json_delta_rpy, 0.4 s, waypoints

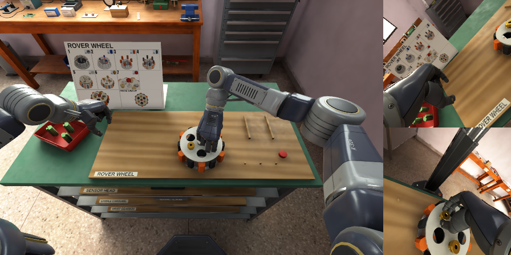R 451 -72 97, 0 0 -100, -96 27 0, 21, tips 15 28 125, 24 64 125, 6 64 125, -10 40 66, -21 39 59. L 474 297 173, 0 0 -100, -96 26 0, 23, tips 15 -20 125, 15 -73 126, 7 -44 74, -10 -40 66, -21 -39 60. Base. Head 0 52. Camera 109 3 639, 61 0 -79, 0 -100 0

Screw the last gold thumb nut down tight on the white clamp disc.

{"right": {"position": {"x": 0.7, "y": -2.1, "z": -1.5}, "rotation": {"roll": -0.2, "pitch": -0.5, "yaw": -53.7}, "grip": 0.03, "thumb": {"thumb_x": 2.0, "thumb_y": 23.0, "thumb_z": -8.0}, "index": {"index_x": -2.0, "index_y": -11.2, "index_z": -3.2}, "middle": {"middle_x": 0.0, "middle_y": -11.0, "middle_z": -4.5}, "ring": {"ring_x": 0.1, "ring_y": -0.1, "ring_z": -5.2}, "little": {"little_x": 1.5, "little_y": 0.0, "little_z": -4.2}}, "left": {"position": {"x": -0.1, "y": -1.6, "z": 0.5}, "thumb": {"thumb_x": 0.1, "thumb_y": -0.1, "thumb_z": 0.0}, "index": {"index_x": -0.4, "index_y": 0.3, "index_z": 0.1}, "middle": {"middle_x": -0.1, "middle_y": 0.6, "middle_z": -0.1}, "ring": {"ring_x": 0.0, "ring_y": 0.0, "ring_z": -0.5}, "little": {"little_x": 0.5, "little_y": -0.1, "little_z": 0.1}}, "base": {"forward": 0.0, "left": 0.1, "turn_left": 0.0}, "head": {"pan": 0.1, "tilt": 0.0}}
